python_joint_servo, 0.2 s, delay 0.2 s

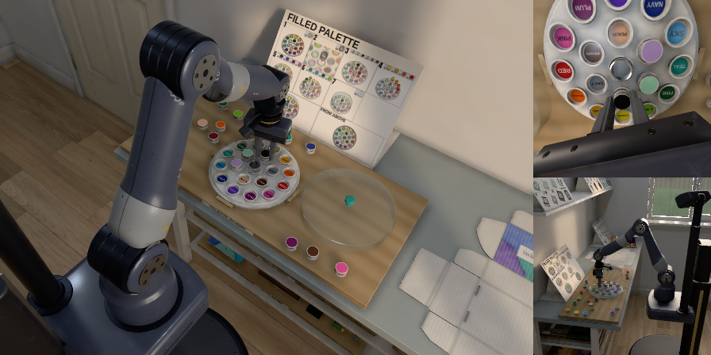R joints -2 35 87 0 58 -13, 514 12 61, 0 0 -100, -25 97 0, 26. Torso joints 418. Base. Camera -134 -400 867, 55 34 -76, 58 -81 6
arm.servo_j([-0.026, 0.611, 1.518, -0.001, 1.011, -0.228])
arm.gripper.move(0.026)
torso.move(0.418)
base.move(0.000, 0.000, 0.000)

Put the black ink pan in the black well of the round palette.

arm.servo_j([-0.026, 0.620, 1.523, -0.001, 0.997, -0.229])
arm.gripper.move(0.000)
